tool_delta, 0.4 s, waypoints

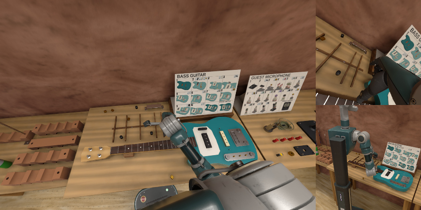R 40 631 327, 0 100 0, 5 0 100, 72, tips 15 -12 123, 15 106 124, 6 43 74, -10 40 66, -21 39 60. Base. Head -17 53. Camera 770, 0 80 60, 100 0 0

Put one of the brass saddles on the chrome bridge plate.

R499500500500500500500t500500500i500500500m500500500r500500500l500500500 B539576623 E499500
